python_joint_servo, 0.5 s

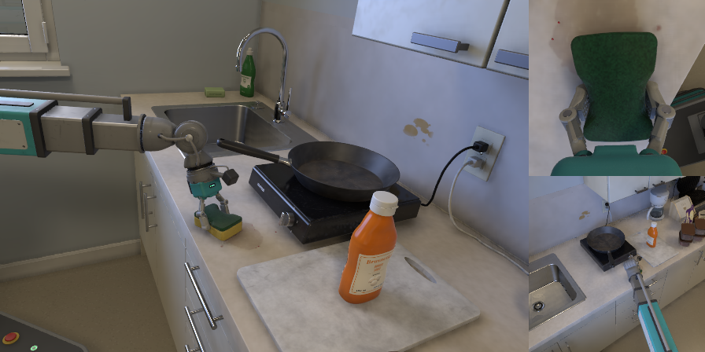R joints 67 72 72 -18 -71 46, 266 -654 925, -14 -41 -90, -94 34 0, 51. Torso joints 601. Camera -381 -942 1408, 86 25 -45, 32 -94 9
arm.servo_j([1.169, 0.072, 0.072, -0.312, -1.248, 0.796])
arm.gripper.move(0.051)
torso.move(0.601)

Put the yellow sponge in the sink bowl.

arm.servo_j([1.155, 0.068, 0.068, -0.315, -1.255, 0.809])
arm.gripper.move(0.049)
